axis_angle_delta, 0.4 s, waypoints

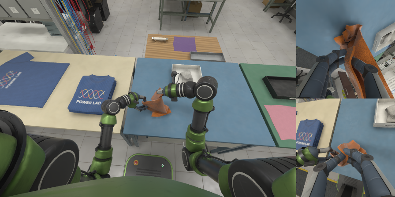R 456 -40 1094, 48 31 -82, 28 -94 -20, 0, tips 0 -8 145, 12 1 146, -12 3 146. L 445 58 952, 20 -57 -80, 81 -36 46, 0, tips 0 8 146, 12 -6 147, -12 -6 147. Base. Camera 100 6 1601, 52 5 -85, 9 -100 0

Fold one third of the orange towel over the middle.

right position: 4.9 -2.7 2.2; rotation: 0.35 0.40 -0.85 23.5; thumb: 0.0 3.1 -2.0; index: 0.0 -2.4 -1.4; middle: 0.0 -2.3 -1.3
left position: 5.4 3.2 8.7; rotation: 0.97 -0.19 0.13 21.3; thumb: 0.0 -3.2 -2.1; index: 0.0 2.7 -1.5; middle: 0.0 2.4 -1.4
base: 0.0 0.0 0.0
